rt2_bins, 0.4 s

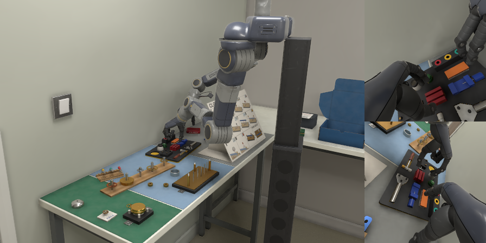R 426 -282 89, 0 0 -100, 29 96 0, 95, tips 15 -8 124, 24 102 125, 6 102 125, -10 40 66, -21 39 59. L 436 -117 71, -1 -15 -99, -100 9 0, 44, tips 15 -17 124, 24 -76 125, 7 -76 125, -10 -40 66, -21 -39 60. Base. Camera -159 1393 666, 33 -90 -30, -94 -35 2

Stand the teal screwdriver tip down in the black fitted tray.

0 128 128 128 128 128 128 2 128 128 128 128 128 128 128 128 128 128 128 128 128 128 128 128 127 141 128 128 128 137 128 128 128 128 128 128 128 128 128 128 128 128 128 128 128 128 128 128
